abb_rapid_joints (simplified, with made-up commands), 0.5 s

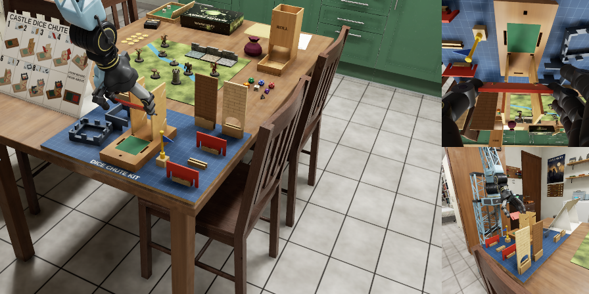R joints 52 24 26 137 -18 -4 -97, 567 -215 206, 46 -3 -89, 9 100 1, 98, tips 0 -61 175, 30 74 178, 0 60 180, -30 74 178. Torso joints 540. Base. Camera -424 -832 855, 78 27 -57, 35 -93 5
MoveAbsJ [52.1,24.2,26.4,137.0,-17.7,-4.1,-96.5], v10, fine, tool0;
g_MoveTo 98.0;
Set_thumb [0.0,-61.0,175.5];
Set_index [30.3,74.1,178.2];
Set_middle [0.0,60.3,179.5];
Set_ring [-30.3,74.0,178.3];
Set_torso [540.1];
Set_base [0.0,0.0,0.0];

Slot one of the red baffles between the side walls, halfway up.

MoveAbsJ [45.0,28.3,20.8,137.1,-15.4,-13.0,-97.4], v80, fine, tool0;
g_MoveTo 83.4;
Set_thumb [0.0,-44.1,174.9];
Set_index [30.3,74.4,178.2];
Set_middle [0.0,38.2,178.8];
Set_ring [-30.3,74.3,178.2];
Set_base [-0.2,0.0,0.0];
